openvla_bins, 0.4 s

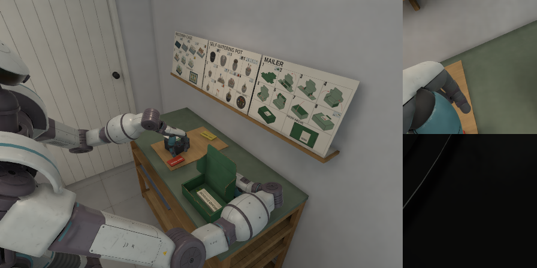R 108 271 1082, -50 50 70, -51 -83 23, 23, tips 21 28 153, 22 88 154, 9 55 93. L -116 95 1201, 10 90 43, -78 34 -52, 33, tips 21 -21 154, 21 -95 155, 9 -55 93. Base. Camera 866, -1 -84 -55

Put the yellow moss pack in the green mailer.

128 128 128 128 128 128 50 128 128 128 128 128 128 128 128 128 157 88 186 135 117 129 71 128 128 128 128 128 128 128 128 128 128 128 128
